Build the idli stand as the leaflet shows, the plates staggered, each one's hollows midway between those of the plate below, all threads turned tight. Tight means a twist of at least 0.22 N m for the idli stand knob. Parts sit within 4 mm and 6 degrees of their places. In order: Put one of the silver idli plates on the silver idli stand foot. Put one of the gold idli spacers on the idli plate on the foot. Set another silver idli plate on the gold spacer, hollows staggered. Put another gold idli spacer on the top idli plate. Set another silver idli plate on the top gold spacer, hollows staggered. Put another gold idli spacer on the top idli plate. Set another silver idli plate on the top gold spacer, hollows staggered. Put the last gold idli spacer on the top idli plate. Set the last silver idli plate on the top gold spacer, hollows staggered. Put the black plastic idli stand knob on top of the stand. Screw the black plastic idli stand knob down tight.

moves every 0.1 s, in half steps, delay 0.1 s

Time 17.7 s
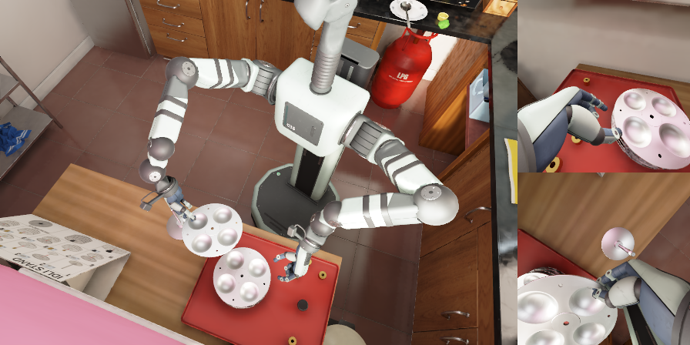C560 R445713337570547447463588530000t512534604i520541605m505543605r491536547e444644421 L516729295424565503485477596024t513486604i512435606m505463562r492466556e607654317

R465494554501508498500 L512498459491538506500
R478498533501504498500 L514502463491538506500
R492498514500502500500 L519506471492536504500
L524508481492536504500
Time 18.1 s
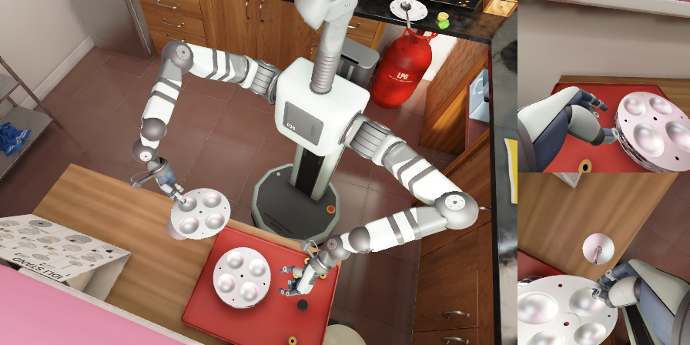C560 R438712347567547443466588532000t512534604i520541605m505543604r491536547e442643429 L519729286425563520512484598024t513486604i512435606m505463562r492466556e620663319

L527510490491536506500
L532514501491536506500
L534518508491536506500
L535520513492536504500
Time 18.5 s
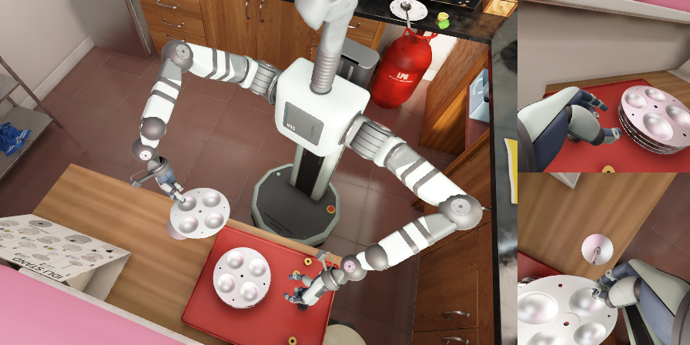C560 R439712347567547443465588532000t512534604i520541605m505543604r491536547e442643429 L525732285431563536538491592024t513486604i512435606m505463562r492466556e626669321

L535520516492536504500
Rm499484489 L534520515492534504500
L535520513492534504500
L531516513493530502500
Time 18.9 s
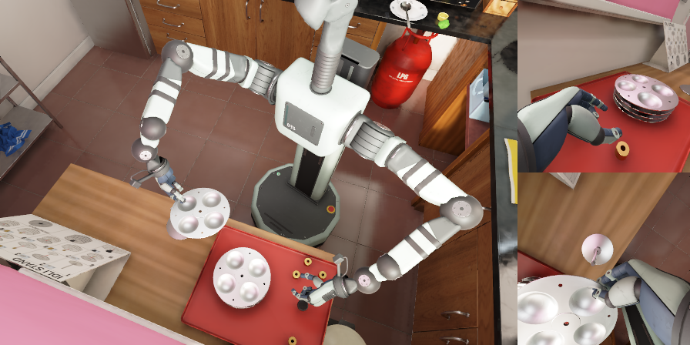C560 R439712347567547443465588532000t512534604i520541605m505543604r491536547e442643428 L533737288440563549561497579024t513486604i512435606m505463562r492466556e627672321

L522510511496520502500
L511504508497512500500
hold
hold
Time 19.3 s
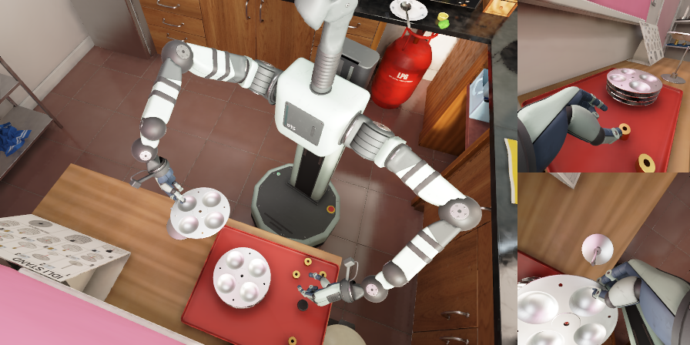C560 R439712346567547443465588532000t512534604i520541605m505543604r491536547e442643428 L538740289447564555572500570024t513486604i512435606m505463562r492466556e627672321

hold
hold
R480498507503500500500 L496516509
R458498514507502500500 L491536518
R435498517513502502500 L485544524
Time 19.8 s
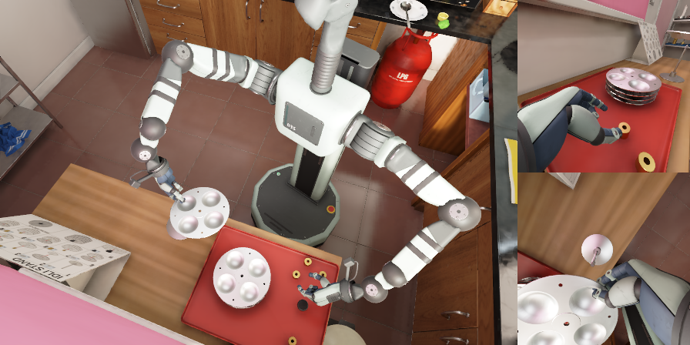C560 R437712347567548443465588533000t512534604i520541605m505543604r491536547e442643428 L537741290447564555572500570024t513486604i512435606m505463562r492466556e626672320

R420498521516502502500 L481540526
R416500523516502502500 L481532523
R422504522514502501500 L483522520
R449514515509502502500 L491510513
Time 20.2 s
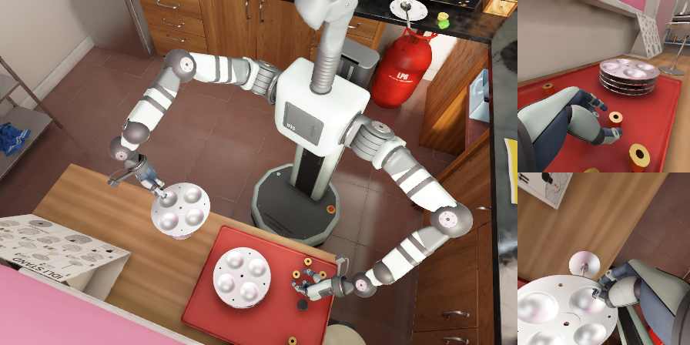C560 R419712352565555448465583544000t512534604i520541605m505543604r491536547e446647416 L533751295447564555572500569024t513486604i512435606m505463562r492466556e621675317

R477524511504502501500
R495516506
R499506504500500500500
Rt507529484i496488494m499483488
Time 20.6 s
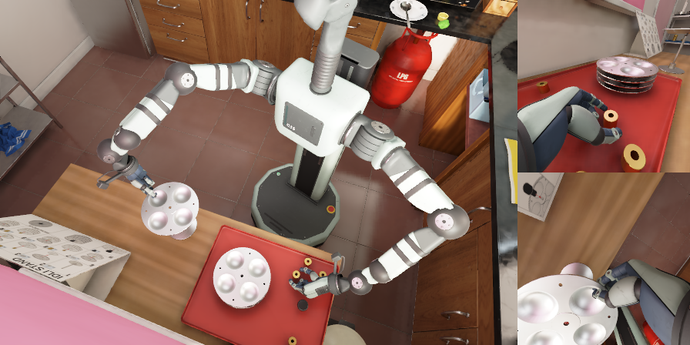C560 R414716353565557450465581548000t512534604i520541605m505543604r491536547e445650414 L532752296447564555572500570024t513486604i512435606m505463562r492466556e621675317

hold
hold
R503500502498500499500 L502496504t500497500i500505499
R503502502497500498500 L504496505t500495500i500507499
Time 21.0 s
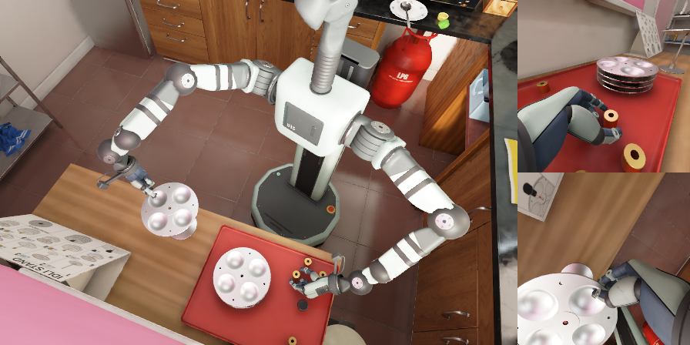C560 R414716353565558450465581547000t513534604i520542605m505543604r491536547e445650413 L532752296447564555572500570024t513486604i512435606m505463562r492466556e621675317

R503506502 Li500506500
R503508502 L500496503t500496500i500504500
R500508503 Lt500496500i500504500
R500508503 Lt500496500i500505500
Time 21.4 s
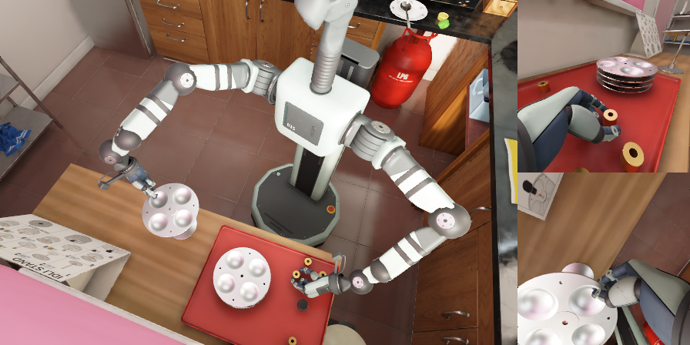C560 R414718353565556449466582546000t513534604i520542605m505543604r491536547e444651414 L533751296447564555572500570016t513481604i513442605m505463562r492466556e621675317

R500510503 Lt500496500i500505500
R502508504 Lt500496500i501505500
R502504504 Lt500496500i500502500
Lt500497499i501504499
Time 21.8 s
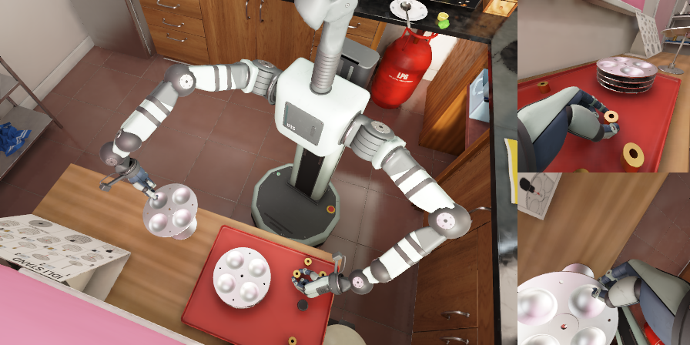C560 R414720353565556449466582546000t513534604i520542605m505542604r491536547e444652414 L533751296447564555572500570011t513478605i513445606m505463562r492466556e621675317

R500500503 Lt500492498i501510497m500500498r500500498
Lt501487496i502515495m500500497
Lt501486496r500500497
Rt505529484 L500498503t501485496m500500497
Li502514496r500500498
Lm500500497r500500498
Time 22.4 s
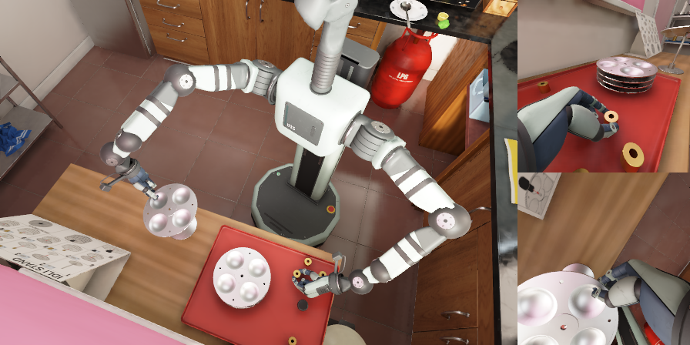C560 R414720353565556449466582546000t513534604i520542605m505542604r491536547e444652414 L533751296447564555572500570009t513476604i513447605m505463558r492466552e621675317

R500500503 Lr500500498
hold
Li502514495m500500498r500500498
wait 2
R499492504 Lm500500498r500499498
R499486504
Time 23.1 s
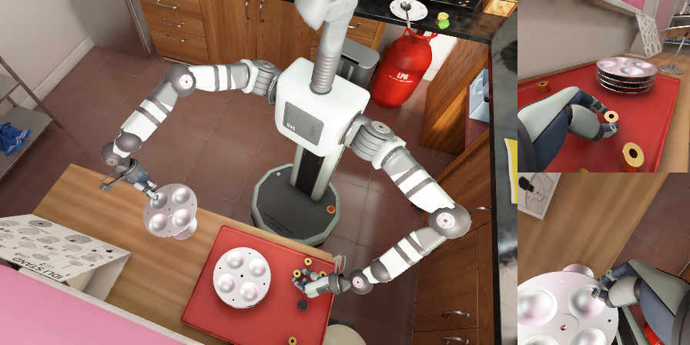C560 R414720353565556449466582546000t513534604i520542605m505542604r491536547e444652414 L533751296447564555572500570009t513477605i513447605m505463555r492466549e621675317

R500482503500498500500
R500482503 Lm500499499r500499499
Rt504529485
hold
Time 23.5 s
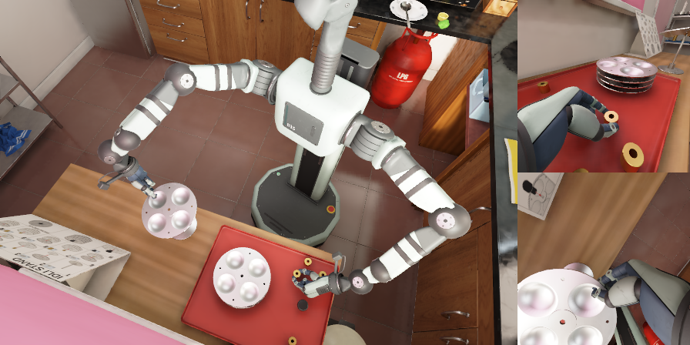C560 R414717353566556450465582546000t514534604i520542605m505542604r491536547e445650414 L533751296447564555572500570009t513477605i513447605m505463553r492465547e621675317

hold
R503496502495498504500
R503494502491496508500
R502492504487494511500
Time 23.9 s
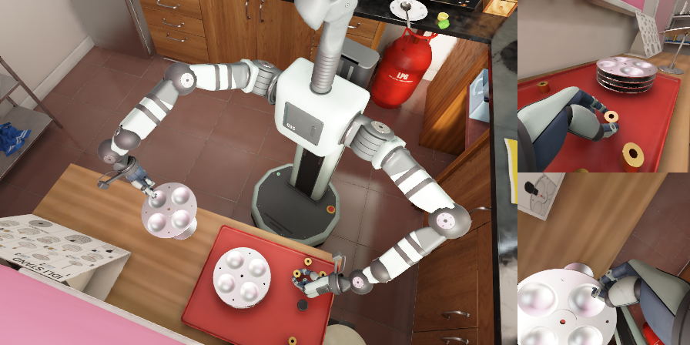C560 R414716353565557449463582544000t514534604i520542605m505542604r491536547e444649416 L532751296447564555572500570009t513477605i513447605m505462553r492464547e621675317

R502494504486492512500
R502494501487492511500t503529484
R502496501492496507500
R500498503496498505500
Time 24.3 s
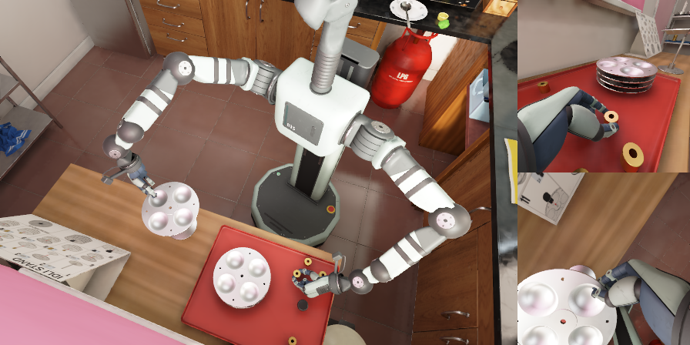C560 R414715353563558448454582535000t513534604i520542605m505542604r491536547e443646421 L533751296447564555572500570009t513477605i513447605m505462553r492464547e621675317

R500498503
hold
hold
R502502504500500497500
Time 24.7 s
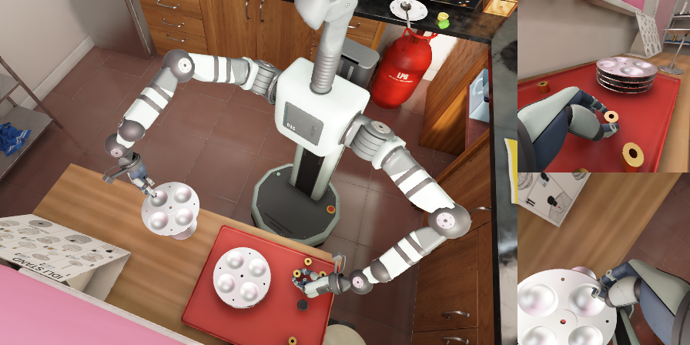C560 R414715353562558448453581534000t513534604i520542605m505542604r491536547e443645422 L533751296447564555572500570009t513477605i513447605m505462553r492464547e621675317

R501508506498502496500
R500510507
R499510504
R500508503
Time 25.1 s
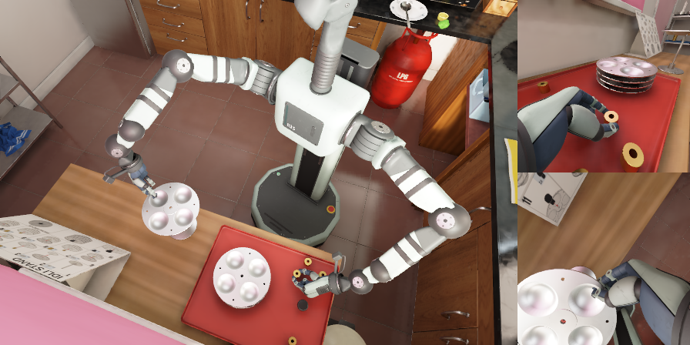C560 R414718354563557447454582534000t513534604i520542605m505542604r491536547e442647422 L532751296447564555572500570009t513477605i513447605m505462553r492464547e621675317

R502508501
R504508501
R504504501
R504502501
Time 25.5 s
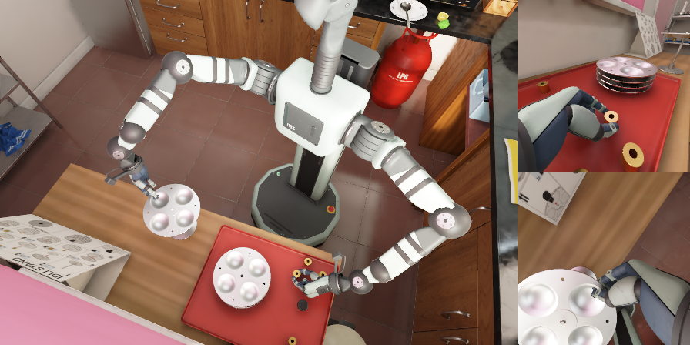C560 R414719353563557447454582534000t513534604i520542605m505542604r491536547e442647422 L532751296447564555572500570009t513477605i513447605m505462553r492464547e621675317

R504500501 Lt502485495r500499500
R503500502t502529484
R499500504
R496500505
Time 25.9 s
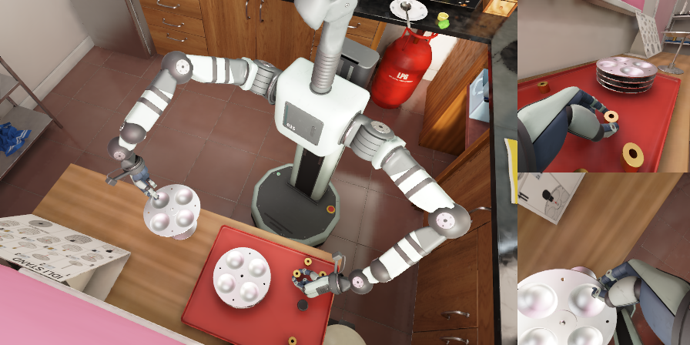C560 R414720353563557447454582534000t513534604i520542605m505542604r491536547e442648422 L532751296447564555572500570009t513476604i513447605m505462553r492464547e621675317

R496500505
R499500504
R503502502
hold
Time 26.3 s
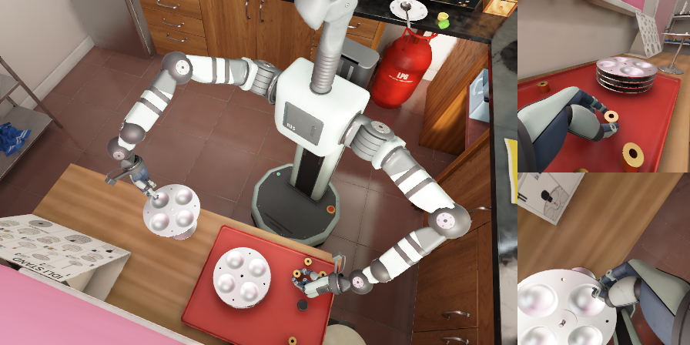C560 R414720353563557447454582534000t513534604i520542605m505543604r491536547e442648422 L533751296447564555572500570009t513476604i513447605m505462553r492463547e621675317

R500500503
R500500503
hold
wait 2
R500520503 L498476503
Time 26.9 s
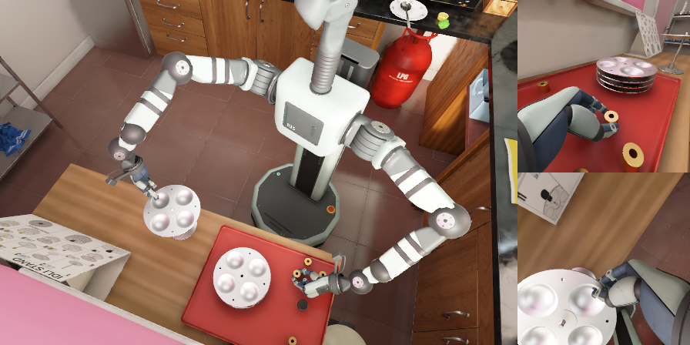C560 R414721353563557447454582534000t513534604i520542605m505543604r491536547e441648422 L533751296447564555572500570009t513476604i513447605m505462553r492463547e621675317

R500542503 L491452506
R500560503501498498500 L469436515
R500568503 L447432525
R499572502 L427434531501500498500
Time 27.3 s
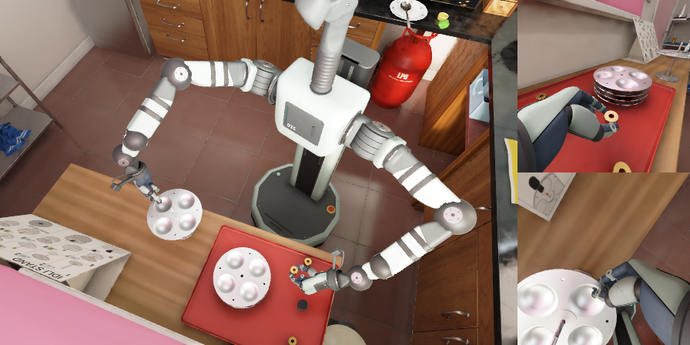C560 R414733353564557448454582535000t513534604i520542605m505542604r491536547e439655420 L526739299446564555572500570009t513476604i513447605m505462553r492463547e622670318

R499572502500500500500 L417436536e457468484
R500562503 L414438536500498500500
R503550502t500522489i497491496m499487492 L416440537
R503534502t500508498i499497499m500495498 L416440537
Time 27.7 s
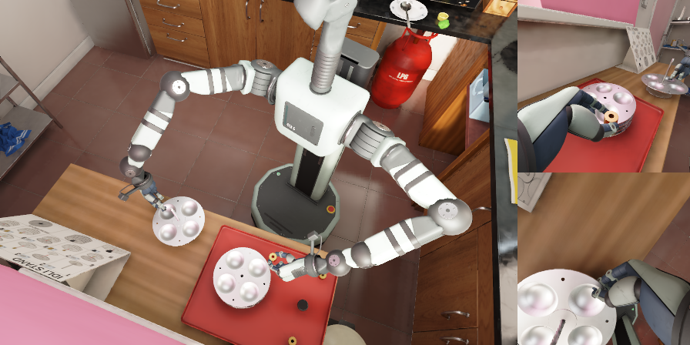C560 R414747353564558449454582535000t513534604i519543605m505543604r491536547e437663418 L507726306446564555571499570009t513476604i513447605m505462553r492463547e612662315

R500520503t500499500i501500500m500501500 L416440537
R500506503i501500500 L413444538500498500500
Ri500501500 L410450538
Rt500500499m500501500 L407458538
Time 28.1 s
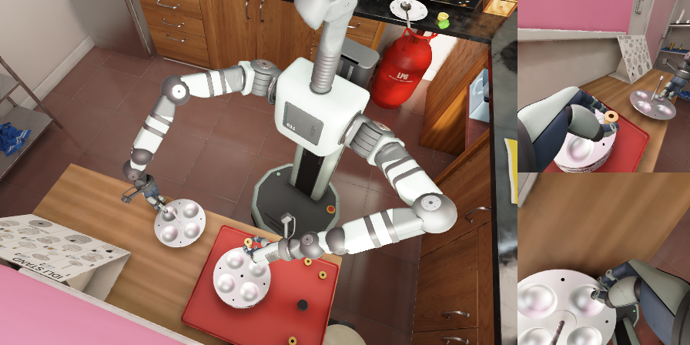C560 R414750353564557449454582535000t513531605i520544606m505544604r491536547e437665418 L491716314446564555571499571009t513476604i513447605m505462553r492463547e601655314

Rt500498500i500504500m500503500 L404464539
Rt500494500i500509500m500507501r500499502 L403472540498498499500
R500498503t500494500i500507500r500498505 L402478542
R491494508t500496500m500505501r500498506 L400484541499498502500
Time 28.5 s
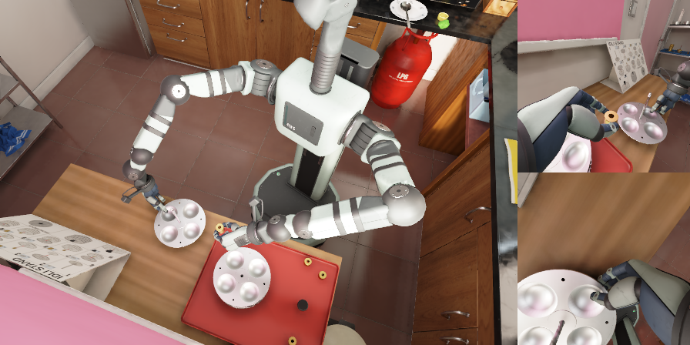C560 R414750353564557449454582535011t513527605i520551605m505549605r491535549e437665418 L466708324446565554570499571009t513476604i513447605m505462553r492463547e575648317

R483488517t500499500r500499505 L400490541499498502500e403510520
R476482522r500500504 L400494541
R476474522502498501500t500499500i500502500m500502500 L402496539500498500500
R479456519t500497500i500504500m500504500 L406498540
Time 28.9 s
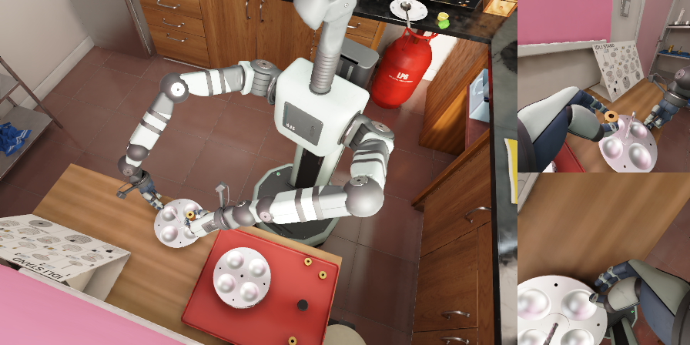C560 R409746357564558449454582535014t513526604i520552606m505552605r491534555e437663419 L444707333446564554570499572009t513476604i513447605m505462553r492463547e554650323

R484440515 L413500538499498502500
R488430513 L435506527
R492428511 L461512519
R493430510 L485510507
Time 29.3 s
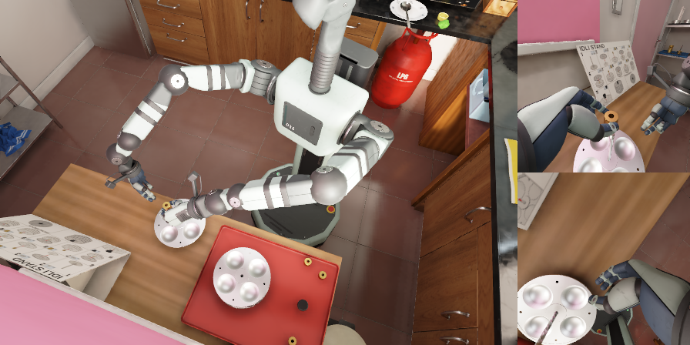C560 R405734360564558449454582535020t513523604i520556606m505555605r491534555e438658421 L429709339445565553569499572009t513476604i513447605m505462553r492463547e542653330

R491436508
R492448507 L503498500500498500500
R495464506
R499480504
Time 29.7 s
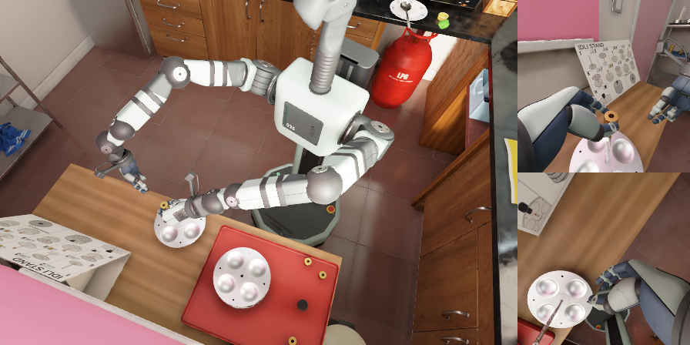C560 R403721362564558449454582535020t513523604i520556606m505555605r491534555e440651422 L428710340445564553569499573009t513476604i513447605m505462553r492463547e540655331

L504498501
hold
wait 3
R506498499 L506498499
R507498500
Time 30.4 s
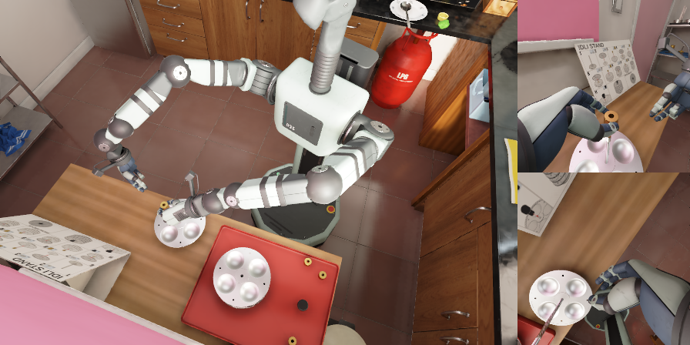C560 R403721362564558449454582535020t513523604i520556606m505555605r491534555e440651422 L428710340445564553569499573009t513476604i513447605m505462553r492463547e540654331

hold
hold
hold
L510502503
L518506506
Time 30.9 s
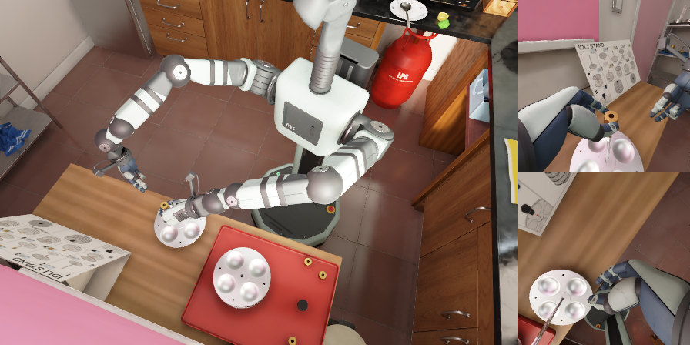C560 R403721362564558449454582535020t513523604i520556606m505555605r491534555e440651422 L428710340445564553569499573009t513476604i513447605m505462553r492463547e540654331

L519506504
L516504505
hold
hold
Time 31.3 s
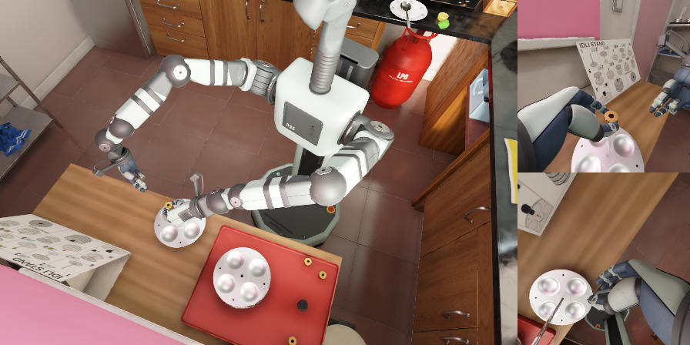C560 R403720362564558449454582535020t513523604i520556606m505555605r491534555e440651422 L431711340445564553569499573009t513476604i513447605m505462553r492463547e542654330

hold
hold
L504500501
L503502500
L501506498
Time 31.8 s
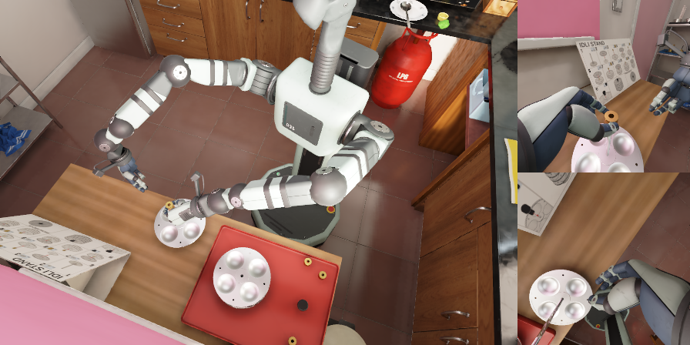C560 R403721362564558449454582535020t513523604i520556606m505555605r491534555e440651422 L432712340445565553569499573009t513476604i513447605m505462553r492463547e542654329

L502508501
L503510502
L503510502t501486496
L503508500
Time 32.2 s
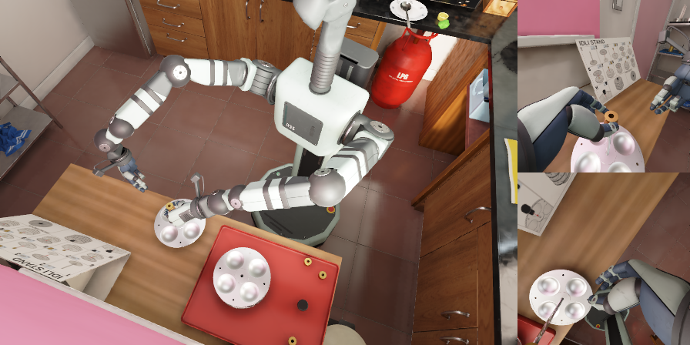C560 R403721362564558449454582535020t513523604i520556606m505555605r491534555e440651422 L431714340445564553569499573009t513476604i513447605m505462553r492463547e541655329

L503504500
hold
hold
hold
